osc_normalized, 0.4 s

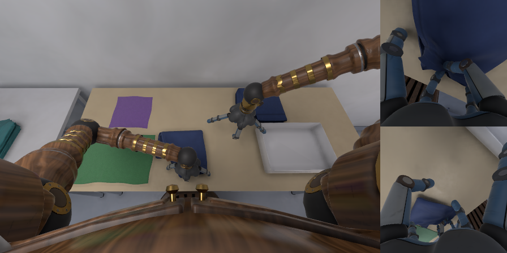R 474 -261 966, -1 0 -100, -97 25 1, 70, tips 0 -45 179, 146 0 158, 0 45 179, -146 0 157. L 280 2 820, 1 0 -100, 98 -18 1, 0, tips 0 12 177, 116 0 177, -1 -7 174, -116 0 177. Base. Camera 100 -4 1706, 47 -1 -88, -3 -100 0

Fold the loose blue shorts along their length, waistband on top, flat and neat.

[0.000, 0.000, 0.000, 0.000, 0.000, 0.000, 0.28, 0.000, 0.000, 0.000, 0.000, 0.000, 0.000, 0.000, 0.000, 0.000, 0.000, 0.000, 0.000, 0.026, 0.009, 0.165, -0.001, -0.019, 0.002, 1.00, 0.000, 0.000, 0.000, 0.000, 0.000, 0.000, 0.000, 0.000, 0.000, 0.000, 0.000, 0.000, 0.000, 0.000, 0.000]
